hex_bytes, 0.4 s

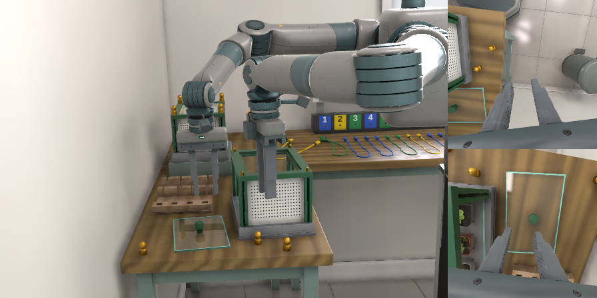R -71 468 1379, 2 100 1, -100 2 -1, 40. L 77 392 1135, 0 100 1, 24 0 -97, 33. Base. Camera 586, -1 25 97, 100 5 0

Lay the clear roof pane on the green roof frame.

8838AAA1580E815836AF6800800800800800800BE5800800800
